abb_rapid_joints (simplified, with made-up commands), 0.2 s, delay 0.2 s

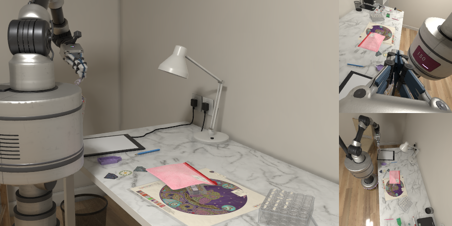R joints -16 51 88 153 -98 161, 390 -15 357, -61 -64 -47, -72 69 0, 1. Torso joints 176. Camera -1268 -759 631, 95 22 -24, 23 -97 2
MoveAbsJ [-16.0,51.2,88.4,153.5,-97.9,160.7], v10, fine, tool0;
g_MoveTo 1.4;
Set_torso [176.2];

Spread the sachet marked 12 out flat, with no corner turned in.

MoveAbsJ [-14.5,54.3,87.9,151.9,-95.0,160.8], v100, fine, tool0;
g_MoveTo 1.3;
